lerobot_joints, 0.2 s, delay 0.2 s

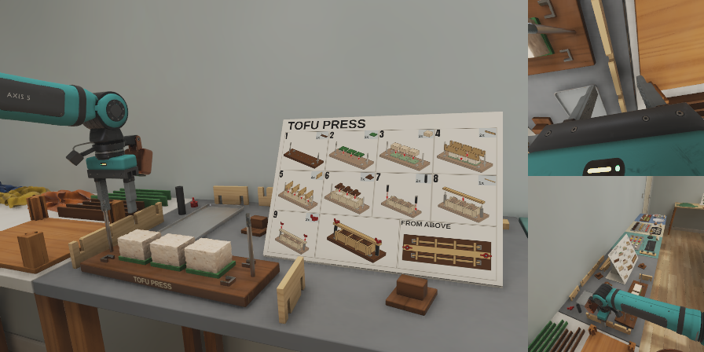R joints -8 -6 108 0 78 -9, 583 70 939, 0 -1 -100, -29 96 0, 70. Base. Camera 126 -773 1185, 75 63 -22, 63 -77 -7
{"j1.pos": -7.7, "j2.pos": -6.3, "j3.pos": 108.4, "j4.pos": -0.3, "j5.pos": 77.9, "j6.pos": -8.8, "grip.pos": 64, "forward.pos": 0.0, "left.pos": 0.0, "turn_left.pos": 0.0}

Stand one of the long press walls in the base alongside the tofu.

{"j1.pos": -7.5, "j2.pos": -6.3, "j3.pos": 108.5, "j4.pos": -0.2, "j5.pos": 77.8, "j6.pos": -9.1, "grip.pos": 64, "forward.pos": 0.0, "left.pos": -0.1, "turn_left.pos": 0.0}
